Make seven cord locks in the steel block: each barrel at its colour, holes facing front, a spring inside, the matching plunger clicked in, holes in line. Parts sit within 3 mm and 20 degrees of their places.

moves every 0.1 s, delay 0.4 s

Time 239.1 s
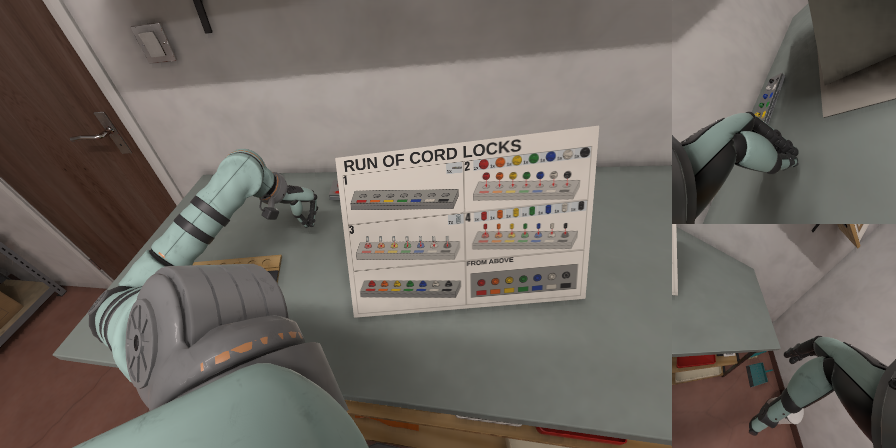C543 R601556231500600499588501547081t513490603i518589604m503590605e592520146 L471608376500600499420499440000t513466605i520458606m505458605e408587311 E562539

L542498528501506499500e537497534
L543498528501506499500e540497532
L543498528502507499500e543496529
L542498528502507500500e546496526
L542498527501506500500e550495523
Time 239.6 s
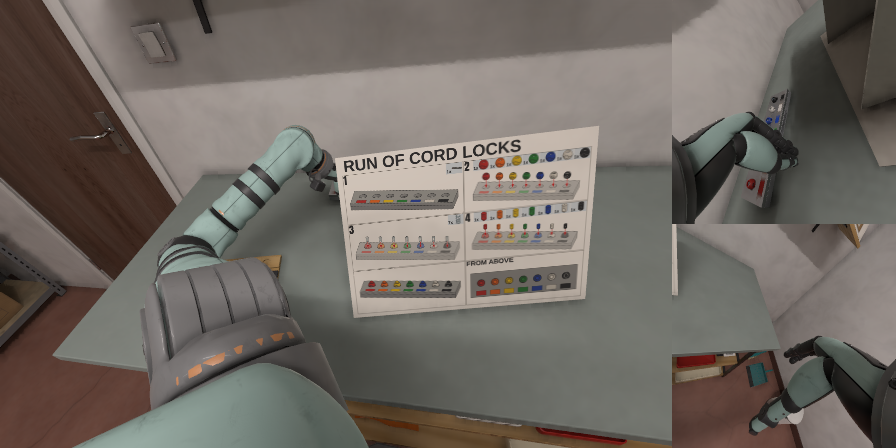C543 R600556230500600499588501547081t513490603i518589604m503590605e592520145 L495608392500600499414499449000t513466605i520458606m505458605e426585333 E562539

L542499526501506499500e552495520
L537498523501506499500e549494515
L530500519501506499500
L520502511502506499500
L510504504502504500500
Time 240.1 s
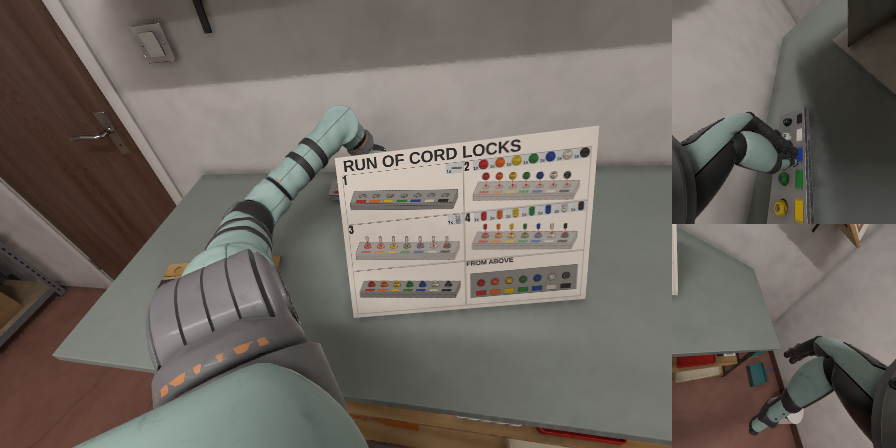C543 R600556230500600499588501547081t513490603i518589604m503590605e592520145 L518608408500600499408499461000t513466605i520458606m505458605e451581347 E562539

L504503501501502500500
hold
hold
hold
hold
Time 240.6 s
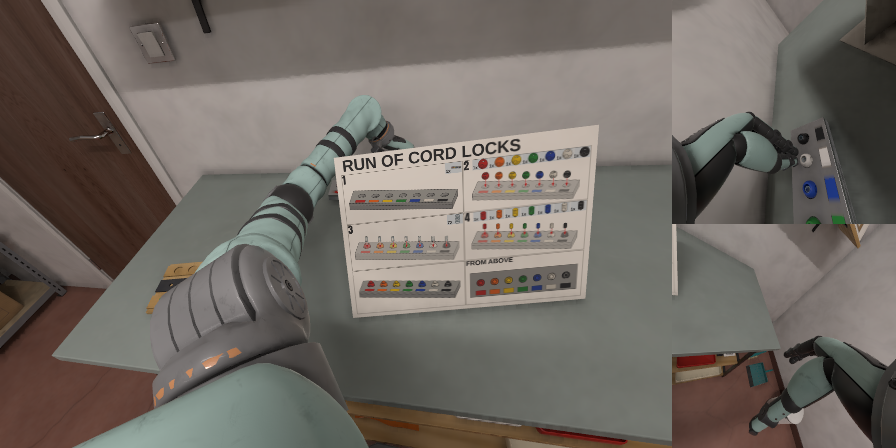C543 R600556230500600499588501547081t513490603i518589604m503590605e591520145 L527610415500600500405500468000t513466605i520458606m505458605e465579350 E562539

hold
L499498497
hold
L500497498
hold
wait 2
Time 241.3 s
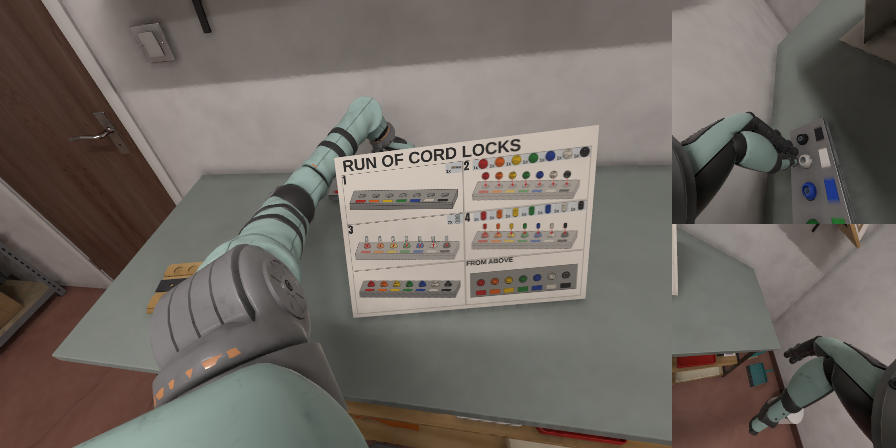C543 R600556230499600499588501547081t513490603i518589604m503590605e591520145 L527610415500600500405500468000t513466605i520458606m505458605e465579350 E562539

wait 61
L496494497
L491491493t500499500i500499500m500499500
L481493486500498500500t500503499i501495500m500495500
L471496480500497500500t500507500i500492500m500491500
L462497474500495500500i500489501m500492500
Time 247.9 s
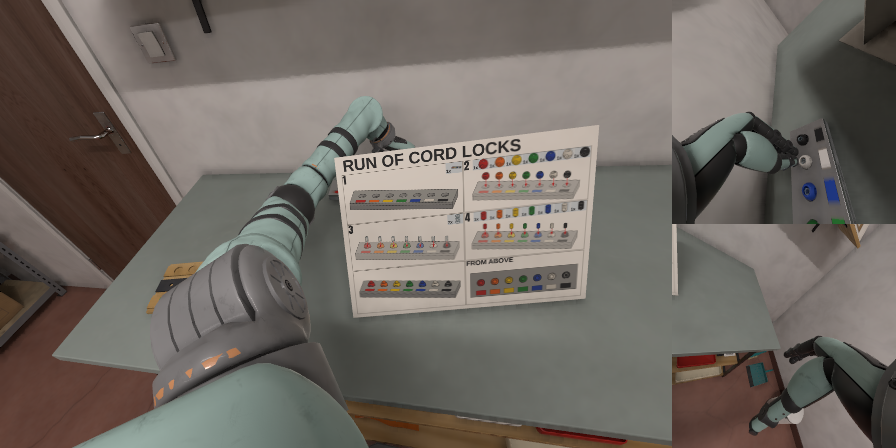C543 R600556230499600499588501547081t513490603i518589604m503590605e591520145 L527609414500600500405500468000t513466605i520458606m505458605e464579350 E562539

L456498470499494500500t500505500i500494500
L454499468499494500500e450507476
L455499468499493500500e454508472
L455499468499493500500e457506469
L454499468499493500500e459504466
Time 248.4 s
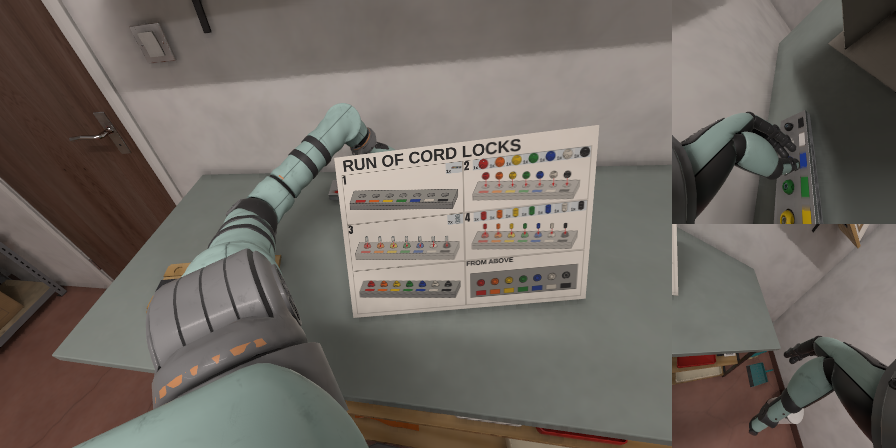C543 R600556230499600499588501547081t513490603i518589604m503590605e591520145 L510608403500600501408500462011t513472605i520448606m505449605e441582343 E562539

L454499468499493500500e462503464
L454499469498493501500e465502462
L454499469498493501500e468501459
L454499468499494500500e471500456
L454498468499494500500e474500453
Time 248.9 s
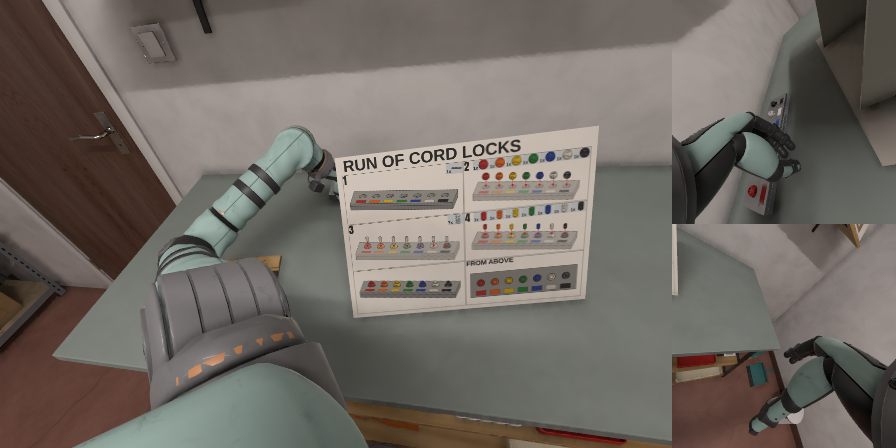C543 R600556230499600499588501547081t513490603i518589604m503590605e592520145 L489608388501600501413501451012t513473604i520448605m505449605e421585329 E562539

L454498469499493501500e478499452
L454499469499493501500e482499450
L454500468499493500500
L453499469499493500500
L453499469499493500500
